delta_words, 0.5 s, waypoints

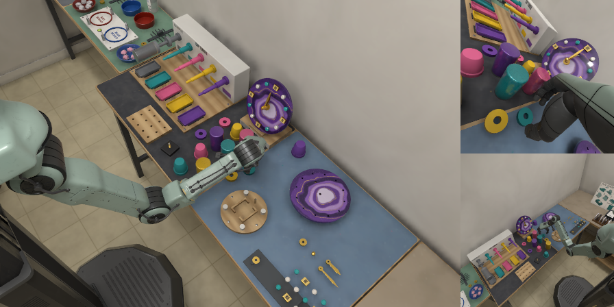R 88 1144 755, 6 100 -2, 23 0 97, 58, tips 20 18 149, 31 95 150, 8 95 150, -13 48 80. Base. Camera 1210, 1 82 57, 100 -1 0

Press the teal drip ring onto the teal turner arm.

R down 24 tipright 1 open 1t500500500i500500500m500500500r500500499 B500500500
